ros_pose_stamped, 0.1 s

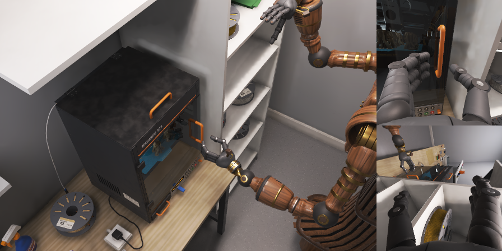R 579 73 752, 11 90 -41, 6 41 91, 126, tips 0 -75 145, 23 74 147, 0 74 147, -23 74 147. L 662 382 300, 97 -20 16, -20 -98 0, 41, tips 0 31 144, 23 -28 146, 0 -28 146, -23 -28 146. Camera 140 1212 1611, 39 -51 -77, -82 -57 -3
right_pose: {position: {x: 0.5787, y: 0.0725, z: 0.7516}, orientation: {x: 0.056, y: 0.839, z: 0.540, w: 0.030}}
right_gripper: {position: 0.1261}
right_thumb: {thumb_x: 0.0000, thumb_y: -0.0753, thumb_z: 0.1451}
right_index: {index_x: 0.0230, index_y: 0.0737, index_z: 0.1467}
right_middle: {middle_x: 0.0000, middle_y: 0.0737, middle_z: 0.1467}
right_ring: {ring_x: -0.0230, ring_y: 0.0737, ring_z: 0.1467}
left_pose: {position: {x: 0.6624, y: 0.3819, z: 0.2995}, orientation: {x: 0.643, y: -0.067, z: 0.759, w: 0.078}}
left_gripper: {position: 0.0414}
left_thumb: {thumb_x: 0.0000, thumb_y: 0.0314, thumb_z: 0.1445}
left_index: {index_x: 0.0230, index_y: -0.0277, index_z: 0.1464}
left_middle: {middle_x: 0.0000, middle_y: -0.0277, middle_z: 0.1464}
left_ring: {ring_x: -0.0230, ring_y: -0.0277, ring_z: 0.1464}

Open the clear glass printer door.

right_index: {index_x: 0.0230, index_y: 0.0736, index_z: 0.1468}
right_middle: {middle_x: 0.0000, middle_y: 0.0736, middle_z: 0.1468}
right_ring: {ring_x: -0.0230, ring_y: 0.0736, ring_z: 0.1468}
left_pose: {position: {x: 0.6721, y: 0.3790, z: 0.3000}, orientation: {x: 0.644, y: -0.068, z: 0.759, w: 0.077}}
left_gripper: {position: 0.0443}
left_thumb: {thumb_x: 0.0000, thumb_y: 0.0320, thumb_z: 0.1454}
left_index: {index_x: 0.0230, index_y: -0.0303, index_z: 0.1464}
left_middle: {middle_x: 0.0000, middle_y: -0.0303, middle_z: 0.1464}
left_ring: {ring_x: -0.0230, ring_y: -0.0303, ring_z: 0.1464}
